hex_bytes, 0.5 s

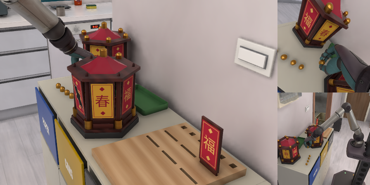R -200 455 1117, 0 100 0, 75 0 66, 12, tips 15 32 124, 24 60 125, 6 59 125, -10 43 56, -22 42 51. Base. Camera 1450, 1 42 91, 100 -2 0

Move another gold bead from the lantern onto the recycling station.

82F7BAAAF800800800FF58017C381280B81180280280F80A800800800800800800800800800
